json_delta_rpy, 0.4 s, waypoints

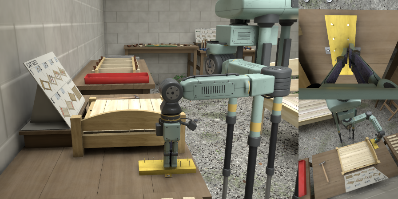R 512 398 36, 0 0 -100, 0 100 0, 2. Base. Camera 645 1261 489, -7 -96 -26, -100 8 -1

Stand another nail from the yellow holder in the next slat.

{"arm": {"position": {"x": 27.3, "y": -30.4, "z": 137.2}, "rotation": {"roll": -0.3, "pitch": -0.2, "yaw": 0.0}, "grip": 0.00}}
